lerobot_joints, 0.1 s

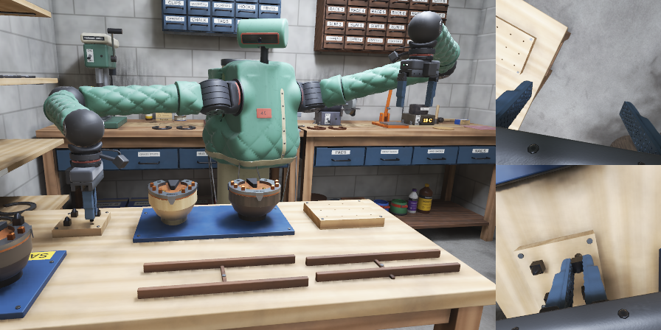R joints 114 94 -116 102 -92 87 -65, 583 -748 870, 0 0 -100, 96 -28 0, 13. L joints 111 42 -92 104 -72 98 -117, 735 147 1141, 0 0 -100, 0 100 0, 110. Torso joints 571. Base. Camera 1479 -758 1198, -87 42 -24, 43 90 2
{"right_j1.pos": 113.6, "right_j2.pos": 93.6, "right_j3.pos": -116.1, "right_j4.pos": 102.2, "right_j5.pos": -92.4, "right_j6.pos": 87.5, "right_j7.pos": -64.9, "right_grip.pos": 12, "left_j1.pos": 111.2, "left_j2.pos": 41.7, "left_j3.pos": -92.1, "left_j4.pos": 103.8, "left_j5.pos": -71.9, "left_j6.pos": 97.7, "left_j7.pos": -116.9, "left_grip.pos": 100, "t1.pos": 570.8, "forward.pos": 0.0, "left.pos": 0.0, "turn_left.pos": 0.0}

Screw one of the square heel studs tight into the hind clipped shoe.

{"right_j1.pos": 114.3, "right_j2.pos": 93.4, "right_j3.pos": -113.0, "right_j4.pos": 104.3, "right_j5.pos": -91.4, "right_j6.pos": 91.2, "right_j7.pos": -73.0, "right_grip.pos": 0, "left_j1.pos": 111.2, "left_j2.pos": 41.7, "left_j3.pos": -92.1, "left_j4.pos": 103.8, "left_j5.pos": -71.9, "left_j6.pos": 97.7, "left_j7.pos": -117.0, "left_grip.pos": 100, "t1.pos": 570.8, "forward.pos": 0.0, "left.pos": 0.0, "turn_left.pos": 0.0}
